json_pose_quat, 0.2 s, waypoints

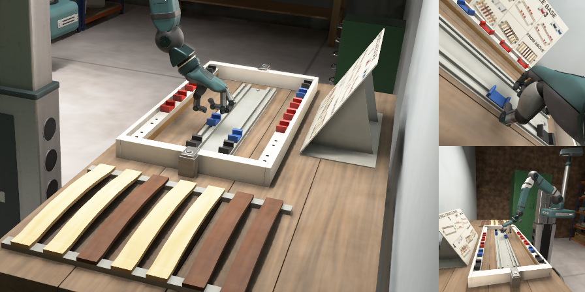R 88 -524 43, 2 -7 -100, 0 -100 7, 22, tips 17 21 106, 17 73 107, 6 44 75. Base. Camera -1448 -937 649, 89 22 -40, 28 -96 7
{"arm": {"position": [0.088, -0.524, 0.043], "rotation": [0.037, 0.999, -0.001, 0.010], "gripper": 0.022, "thumb": [0.017, 0.021, 0.106], "index": [0.017, 0.073, 0.107], "middle": [0.006, 0.044, 0.075]}, "base": [0.000, 0.000, 0.000]}

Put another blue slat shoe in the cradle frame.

{"arm": {"position": [0.083, -0.524, 0.032], "thumb": [0.017, 0.022, 0.106]}}
